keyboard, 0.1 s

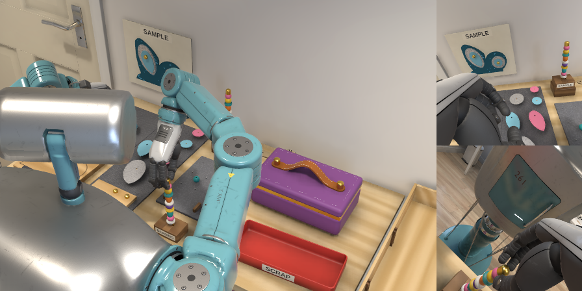R -122 850 974, 0 100 0, -46 0 -89, 17, tips 15 31 124, 24 63 125, 6 63 125. L -267 806 1161, 49 87 -9, -19 0 -98, 10, tips 18 -29 106, 18 -65 108, 6 -44 74. Base. Camera 1026, 0 61 79, 100 0 0

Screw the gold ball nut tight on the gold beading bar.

R> x8
